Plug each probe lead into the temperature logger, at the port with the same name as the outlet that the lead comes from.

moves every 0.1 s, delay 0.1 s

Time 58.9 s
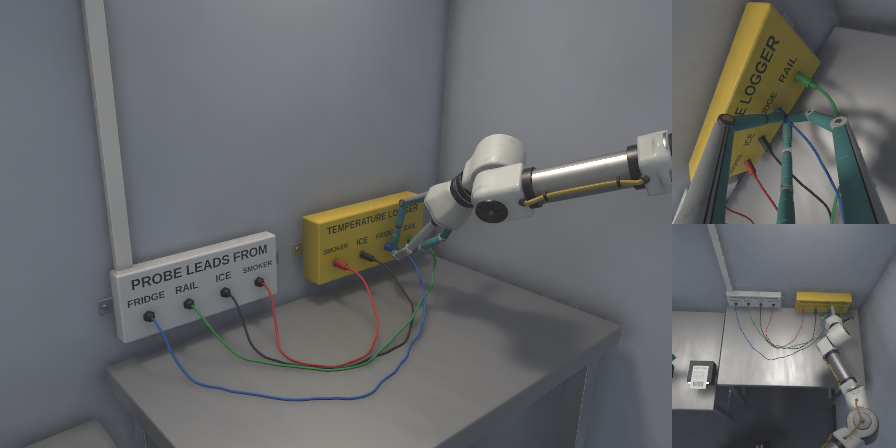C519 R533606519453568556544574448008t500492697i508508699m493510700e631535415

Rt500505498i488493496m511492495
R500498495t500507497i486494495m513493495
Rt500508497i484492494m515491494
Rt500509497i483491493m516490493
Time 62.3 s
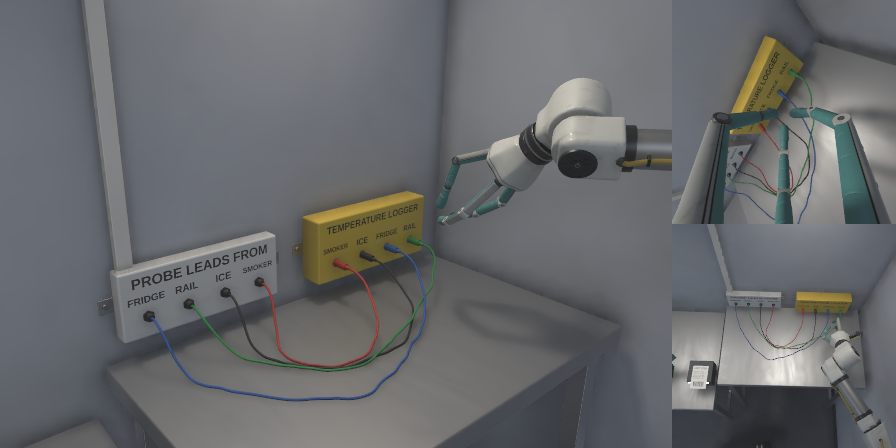C519 R551581497452567557543575449021t500483700i514508700m486508699e662538403

hold
hold
hold
hold
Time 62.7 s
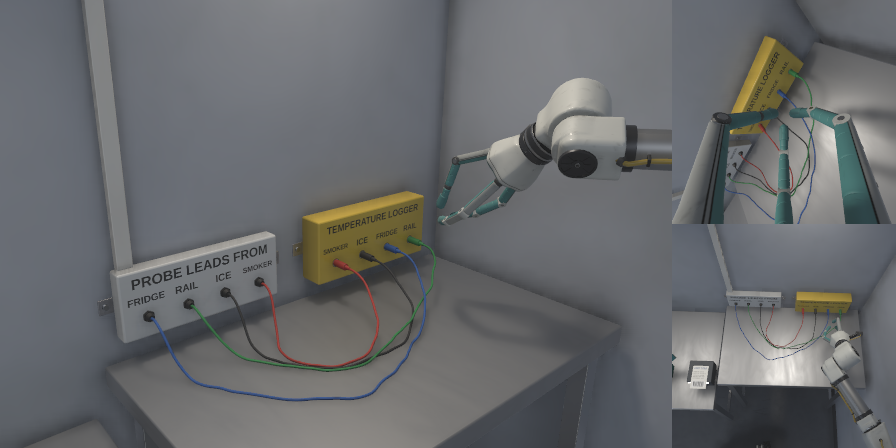C519 R551581497452567557543575449021t500483700i514508700m486508699e662538403

done
